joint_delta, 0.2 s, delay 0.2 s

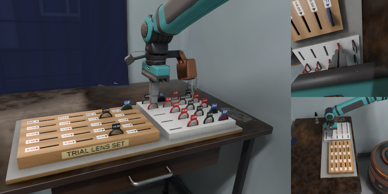R joints 0 7 107 0 66 89, 700 0 67, 0 0 -100, 100 1 0, 2. Camera 68 317 338, 85 -39 -35, -40 -92 4

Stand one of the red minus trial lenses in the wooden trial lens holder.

R495486471499543505498
